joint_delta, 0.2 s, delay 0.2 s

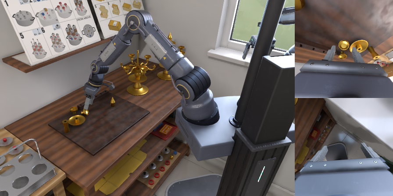R joints -9 -17 -5 130 -30 56 26, 307 -271 304, 26 -5 -97, -17 -99 0, 110. L joints 24 44 -34 87 -10 25 29, 379 623 75, -1 34 -94, -91 39 15, 54. Torso joints 540. Base. Camera -704 604 799, 81 -23 -54, -25 -97 3

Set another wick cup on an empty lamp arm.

R500501500499500500500500 L500506499497501499503500
